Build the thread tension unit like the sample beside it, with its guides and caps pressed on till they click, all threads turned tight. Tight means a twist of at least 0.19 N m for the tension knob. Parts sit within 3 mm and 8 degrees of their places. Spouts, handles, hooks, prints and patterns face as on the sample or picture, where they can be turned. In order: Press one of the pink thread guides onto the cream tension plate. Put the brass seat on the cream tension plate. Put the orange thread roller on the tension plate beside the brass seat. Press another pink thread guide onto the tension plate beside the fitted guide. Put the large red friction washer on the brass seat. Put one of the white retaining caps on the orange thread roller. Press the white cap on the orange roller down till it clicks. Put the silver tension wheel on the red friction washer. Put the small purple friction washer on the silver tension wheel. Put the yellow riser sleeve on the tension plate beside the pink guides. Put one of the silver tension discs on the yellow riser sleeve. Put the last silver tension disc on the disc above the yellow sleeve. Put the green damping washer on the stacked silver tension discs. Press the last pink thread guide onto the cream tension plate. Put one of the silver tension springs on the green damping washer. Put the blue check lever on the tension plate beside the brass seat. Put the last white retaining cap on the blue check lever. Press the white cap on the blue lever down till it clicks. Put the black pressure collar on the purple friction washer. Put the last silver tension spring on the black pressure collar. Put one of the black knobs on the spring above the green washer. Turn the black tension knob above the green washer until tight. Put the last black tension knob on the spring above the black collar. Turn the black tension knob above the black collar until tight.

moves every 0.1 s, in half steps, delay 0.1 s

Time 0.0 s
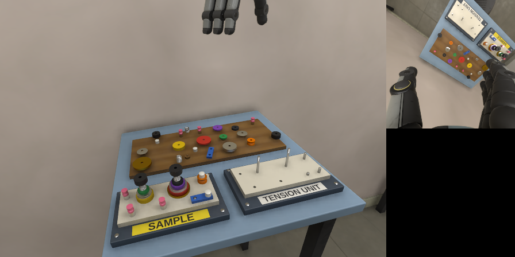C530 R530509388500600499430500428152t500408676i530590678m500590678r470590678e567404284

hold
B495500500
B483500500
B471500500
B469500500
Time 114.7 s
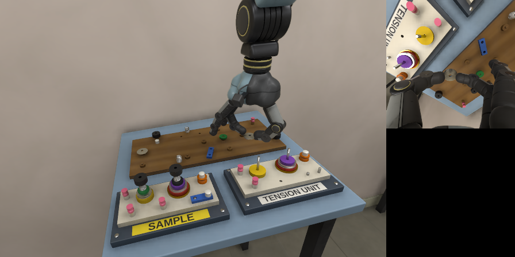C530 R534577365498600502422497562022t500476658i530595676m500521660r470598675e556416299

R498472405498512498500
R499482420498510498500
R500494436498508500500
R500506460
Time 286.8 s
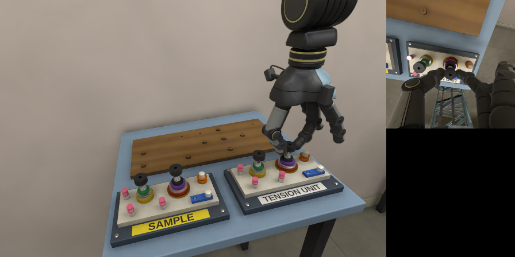C530 R552572347500600500596500526021t500476677i530611668m500520678r470608669e570407283

R500500502500594500500
R500500502500596500500
R500500502500596500500
R500500502500590500500t500504499i500502498m500496499
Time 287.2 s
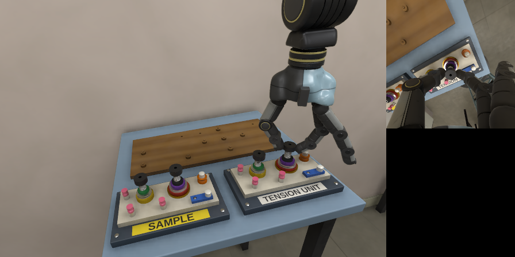C530 R552572347500600500591500459021t500477677i530611668m500521678r470608669e565407282

R500500500500576500500t500501500i500501500m500498500
R500500500500558500500t500499500m500499500
R500502500500532500500t500498500i500502499m500500499
R500504500500506500500t500498500m500500499
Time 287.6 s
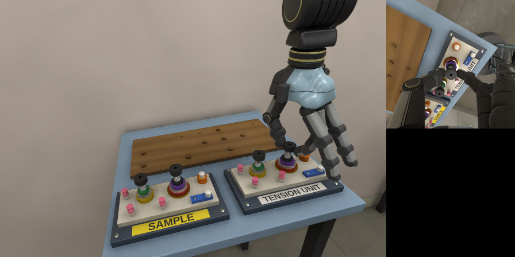C530 R552571347500600500555500417022t500477677i530611668m500523679r470608669e561408281

R500504500500476500500t500498500i500499501m500500499e511500507
R500502500500448500500t500496500i500499501m500503500
R502500500500424500500t500496500i500499500m500504500
R500500500500410498500m500503500
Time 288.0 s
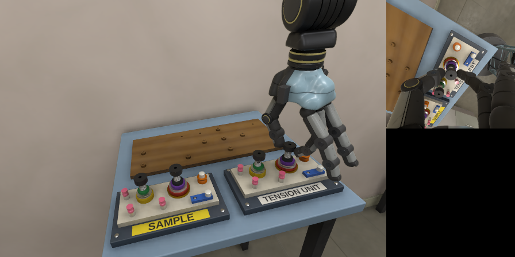C530 R552572347500600500565500424026t500474677i530611668m500524678r470608669e563408282

R500500500500404498500i500507495m500501500r500508495
R500500500500404500500t500500499i500507495m500499500r500512492
R502498500500404500500i500514489r500513490
R500498500500404500500i500509492r500509493e528498506
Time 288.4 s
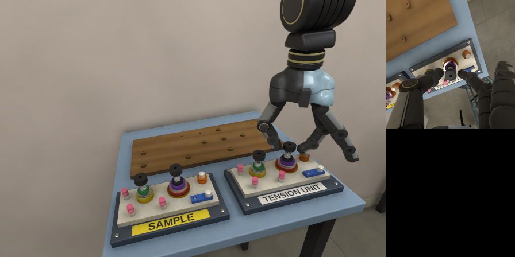C530 R552572347500600500598500482032t500472677i530612668m500526678r470614665e566407283

R500500498500404500500i500507494r500506495
R502500500500406500500i500505496
R500500500500406500500r500501499
R498500500500404500500i500505496
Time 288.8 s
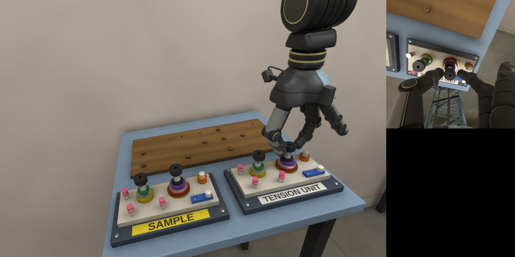C530 R552572347500600500587500549030t500472676i530616664m500526678r470623658e571407284

R500500500500404500500i500505496r500502498
R502500500500404500500i500505495
R502500500500406500500e527502508
R500500500500406500500i500504496r500503497
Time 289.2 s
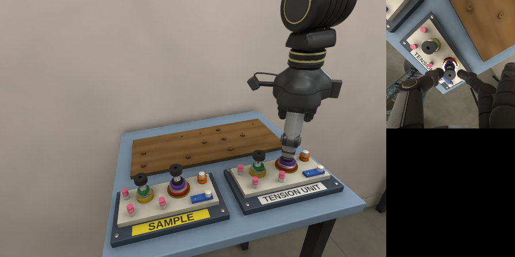C530 R552572347500600500536500593030t500472676i530621660m500526678r470622659e576407286

R500500500500404500500i500503497
R500500498500402498500i500503497
R500500498500400498500
R500500500500400500500i500503497e533506511
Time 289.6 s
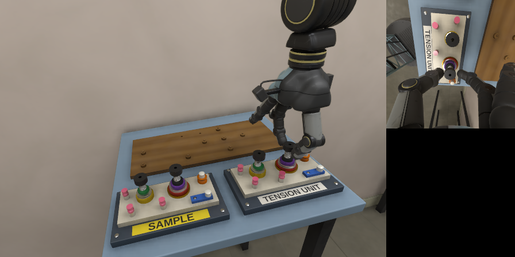C530 R552572347500600500467500594030t500472676i530620661m500526678r470622659e581408287

R502500500498400500500i500503497
R502500500500400500500i500506495
R500500500500400500500i500507494
R500500500500402498500i500508493
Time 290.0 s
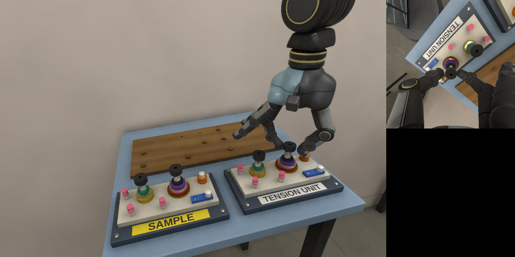C530 R552572347500600500412500548030t500472676i530618663m500526678r470622659e587409289

R502500502500402498500i500503497e537510513
R500502500500400500500
R500500500500398500500
R500500500498396500500
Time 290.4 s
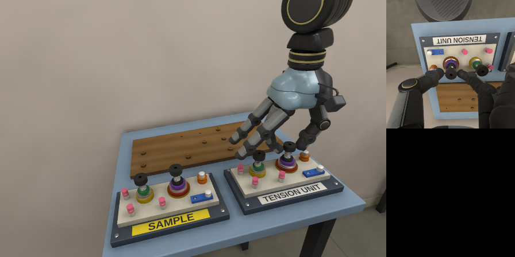C530 R552572347500600500402500478030t500472676i530624657m500526678r470622659e594410291

R500500500500396500500
R502500500500396500500
R500500498500396498500e554522521
R498502500500396498500
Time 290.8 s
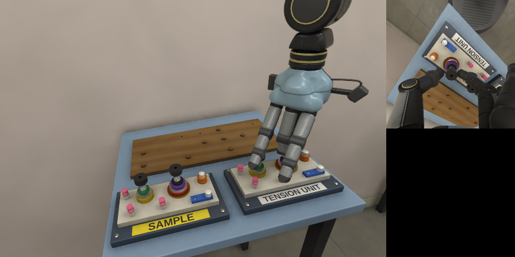C530 R552572347500600500444500417030t500472676i530625657m500526678r470622659e603413294

R502502502500396500500
R502500500498396500500
R500500500500396500500
R498502500500396500500r500502498
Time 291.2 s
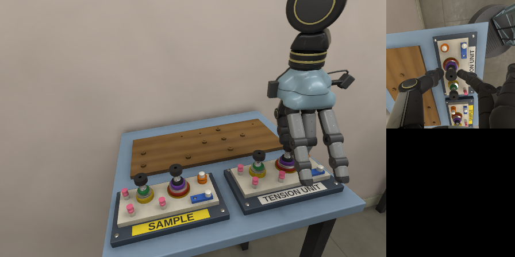C530 R552572347500600500517500401030t500472676i530625657m500526678r470622659e616419299

R500500498500408500500t500504500m500496500
R500500500500428500500t500507500m500493500
R500500500500454500500t500510500m500490500r500503497
Rt500501500m500499500
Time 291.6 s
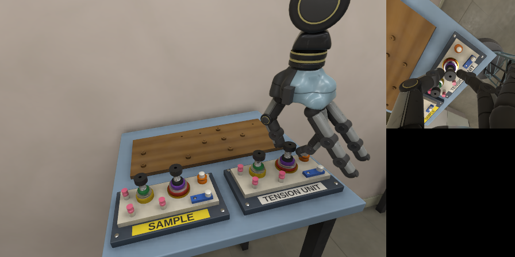C530 R552572347500600500574500432025t500475676i530625657m500523678r470621660e627426304

Rt500502499i500496504m500496498r500501499
Rt500501498i500493506r500499501
R500502500500500500500t500505499i500493506m500492498r500497502
Ri500494505m500493498r500497502
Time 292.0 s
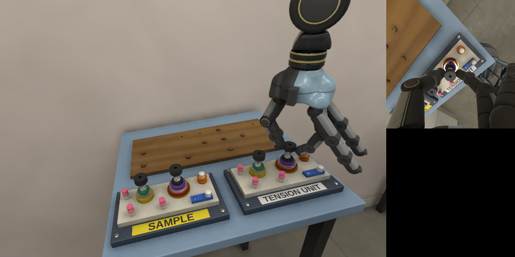C530 R552572347500600500579500439022t500476676i530622660m500521678r470619662e629427305

R500500500500506500500t500505499i500494504r500497502
R500500498500526500500r500494504
R498500498500550500500e473480490
R498500500500576500500i500495503r500494504
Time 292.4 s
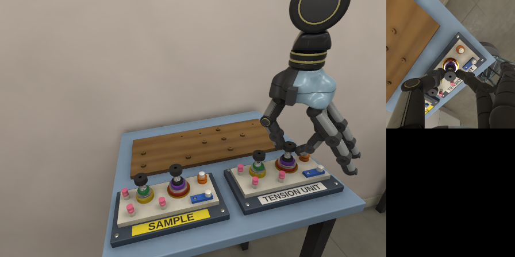C530 R552572347500600500575500434021t500476676i530613666m500521678r470615665e628426304

R500500500500594500500r500495503
R498500500500602500500
R498498500500604500500
R500498502500606500500
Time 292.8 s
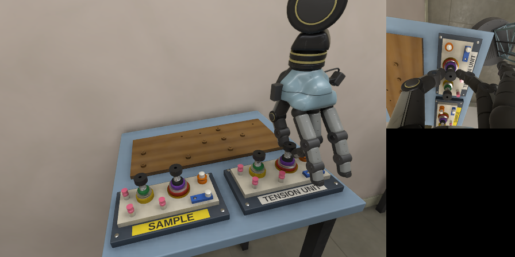C530 R552572347500600500521500402021t500477676i530609668m500521678r470608669e617419300

R498498502500608500500
R498500502502608500500
R500500502502606500500
R500498502500604502500e459486484
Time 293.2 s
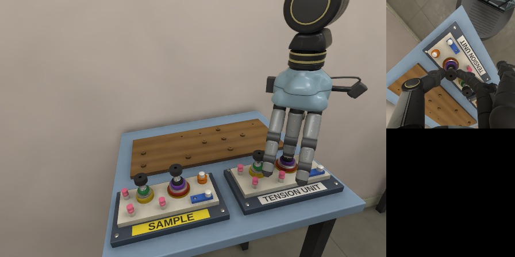C530 R552572347500600500447500415021t500478676i530609669m500522678r470608669e604413295

R500498502500602502500
R500498502500602500500
R500498502500602500500
R500500502500600500500i500499501
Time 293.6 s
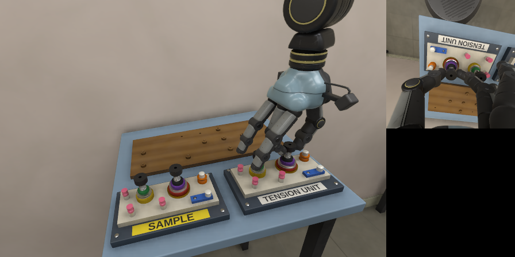C530 R552572347500600500403500475021t500478676i530609669m500522678r470608669e595410291

R500500502500600500500
R500498502500600500500
R500500502500600500500e475496492
R502500502500598500500
